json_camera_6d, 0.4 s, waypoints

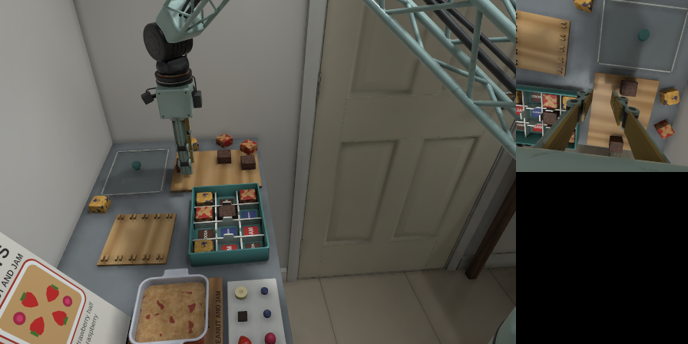R -204 -32 1028, 1 81 58, -8 -58 81, 47. Camera 677, 0 -81 -59
{"arm": {"position": [-0.204, -0.032, 1.028], "rotation": [-0.996, 0.057, -0.061, -0.083, -0.579, 0.811], "gripper": 0.047}}

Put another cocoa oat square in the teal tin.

{"arm": {"position": [-0.232, -0.068, 1.088], "rotation": [-0.997, 0.043, -0.059, -0.073, -0.591, 0.803], "gripper": 0.047}}
